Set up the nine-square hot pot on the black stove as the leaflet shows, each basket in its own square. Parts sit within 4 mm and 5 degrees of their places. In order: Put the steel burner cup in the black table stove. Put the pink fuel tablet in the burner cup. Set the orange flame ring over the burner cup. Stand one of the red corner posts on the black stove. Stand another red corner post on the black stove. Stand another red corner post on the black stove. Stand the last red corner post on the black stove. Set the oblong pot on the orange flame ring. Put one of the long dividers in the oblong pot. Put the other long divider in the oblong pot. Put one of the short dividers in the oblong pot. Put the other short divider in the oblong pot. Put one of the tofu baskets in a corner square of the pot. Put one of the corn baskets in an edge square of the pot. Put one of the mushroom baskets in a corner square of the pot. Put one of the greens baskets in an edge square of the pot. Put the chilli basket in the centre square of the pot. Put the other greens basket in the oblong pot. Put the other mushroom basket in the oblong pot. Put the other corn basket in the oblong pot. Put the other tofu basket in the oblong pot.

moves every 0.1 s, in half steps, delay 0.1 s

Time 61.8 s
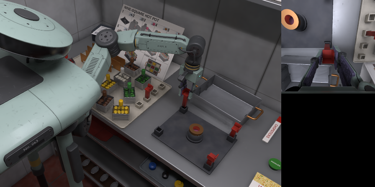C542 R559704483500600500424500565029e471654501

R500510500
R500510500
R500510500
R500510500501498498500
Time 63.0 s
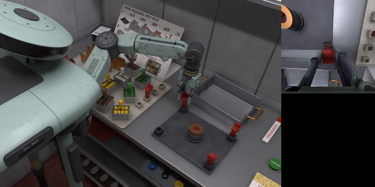C542 R559711483500600500424500565029e471658502

R500510500
R500510500
hold
hold
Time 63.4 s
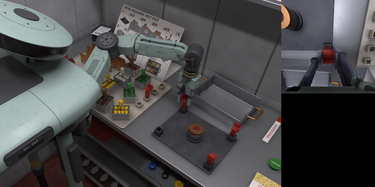C542 R559713483500600500424500565029e471659503

R500502500500500500517
hold
hold
hold
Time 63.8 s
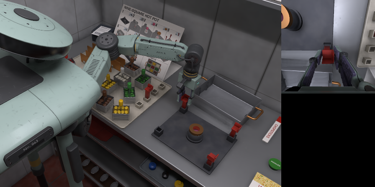C542 R559714483500600500424500565039e471659503

hold
hold
R500496500
R500476500e499482494
R496452502e497472490
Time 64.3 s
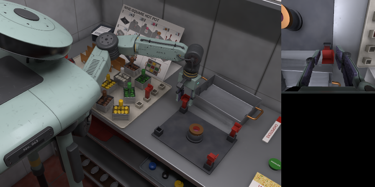C542 R559713483500600500424500565046e471659503

R480430510e480466493
R458424519e461468499
R429448535500498500500e431478509
R404478546e404492516
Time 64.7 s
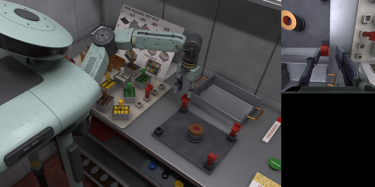C542 R555700485500600500424500565046e467652501

R392496552499496502500e389502515
R392498552e391508509
R396498550499498502500e396510502
R403500547499498502500
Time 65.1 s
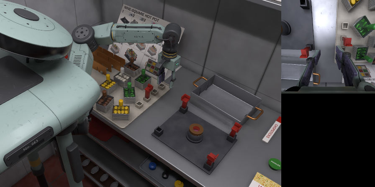C542 R533697495501600500423500563046e444652504

R427508535
R460516520
R487514508
R496506502
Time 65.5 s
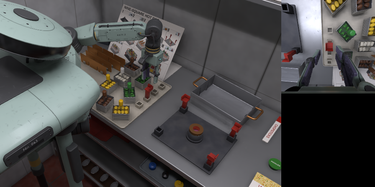C542 R518698502501600500422501563046e429655503

hold
hold
R500522500502498501500
R500544500
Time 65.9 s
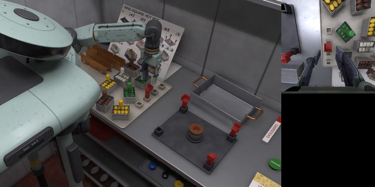C542 R517699503500600500422500563046e429656503

R501560498e495522506
R500562500e494520505
R500552500
R500542500
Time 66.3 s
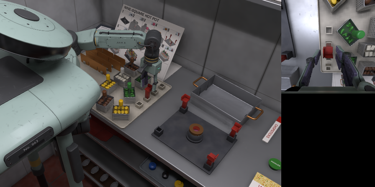C542 R517711502499600501422499562046e428660505

R500526500
hold
hold
hold
R500500500500500500475
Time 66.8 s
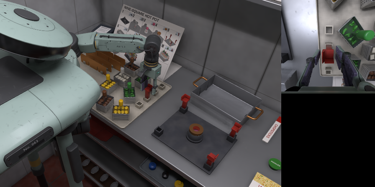C542 R517716502499600501422499562046e428663505

hold
hold
hold
hold
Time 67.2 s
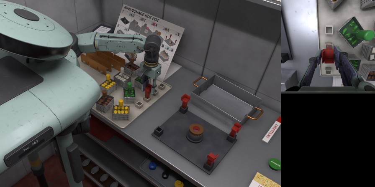C542 R517716502499600501422499562031e428663505

hold
hold
hold
R500484500
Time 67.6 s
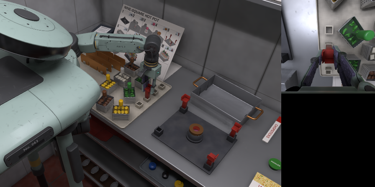C542 R517716502499600501422499562029e428663505

R500456500
R502436491498512499500
R503428480500532500500e509474494
R505444466500554500500e514484498
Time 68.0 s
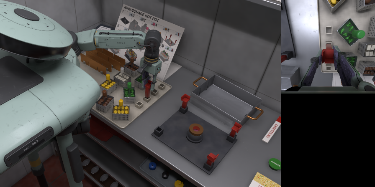C542 R517708502500600500423500564029e428660505

R508472456500568500500e518502503
R507496453500576500500e518518509
R507500453500578500500e523520510
R507500453499576502500e518500503
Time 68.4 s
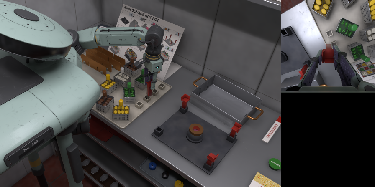C542 R519701493500600501461500592029e431660505

R509500452499576502500e518488499
R507498450500576500500e519498502
R507498453500578500500e525512506
R507500453500576500500e520500503
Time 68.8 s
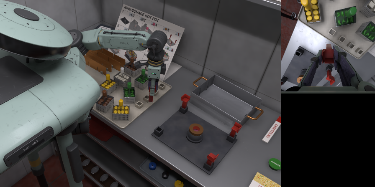C542 R521701483500600501517500599029e436659506

R507500453498576499500e521492498
R507498450500578500500e526500502
R507498453500578500500e535510503
R509500452499578502500e527488497
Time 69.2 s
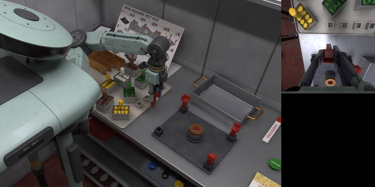C542 R523701472500600501572499569029e443660507

R507500453499576502500e527490497
R507498450500578500500e536506502
R506500452498578499500e539520504
R509498452498578499500e531492495
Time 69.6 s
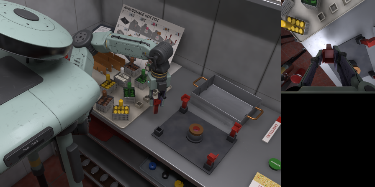C542 R524701463500600500596500527029e448659507

R509498452500576500500e534490495
R507498450500580500500e542504497
R507500453500578500500e548516499
R507504460500568500500e535498493
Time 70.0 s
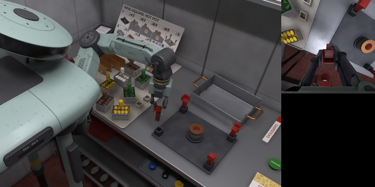C542 R526700453500600500595500470029e456660506

R505514469500550500500e518488493
R503516480498530499500e507496498
R500508493498512499500e504506501
Re502506501
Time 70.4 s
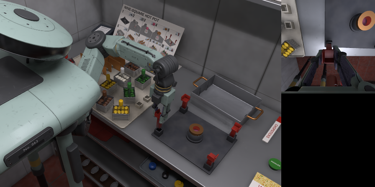C542 R527703446500600500577500436029e461659505

hold
hold
R500502500
R502506501
R502510501
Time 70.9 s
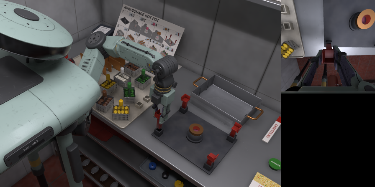C542 R527703446500600500576500435029e461660505

R501510498
R500510500
R500510500
R500512500
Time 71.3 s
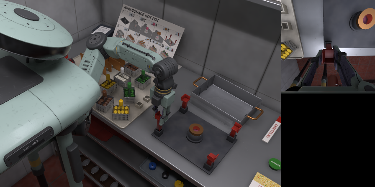C542 R527705446500600500576500435029e461661506

R500512500
R500510500
R500510500
R500510500e498498499
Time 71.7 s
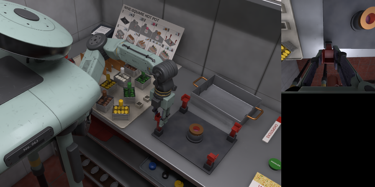C542 R527708446500600500576500435029e461663506

R500510500
R500510500
R500510500
R500512500
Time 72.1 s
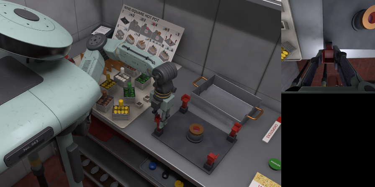C542 R527710446500600500576500435029e461663506

R500510500
R498510499
R498510499
R500508500
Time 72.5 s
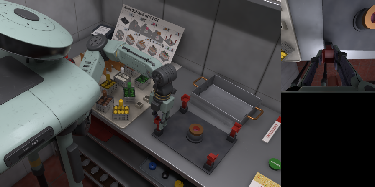C542 R527713446500600500576500435029e461664507

hold
hold
R500500500
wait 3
R500500500500500500512
hold
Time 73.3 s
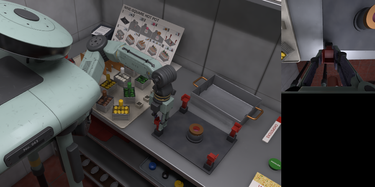C542 R527713446500600500576499435029e461665507

hold
hold
hold
hold
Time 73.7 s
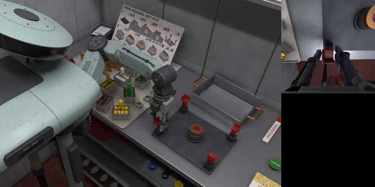C542 R527713446500600500576499435041e461665507

R500490500
R500468500
R509446504502494501500
R532432514502480501500e514456485
R560440527500462500500e523452480
